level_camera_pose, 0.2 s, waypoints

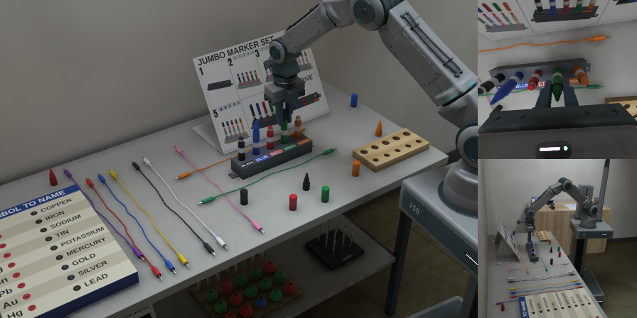R 109 935 1523, 0 100 0, 85 0 53, 19. Base. Camera 1055, -1 58 82, 100 2 0
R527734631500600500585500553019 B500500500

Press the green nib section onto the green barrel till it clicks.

R527733631501600499585500553000
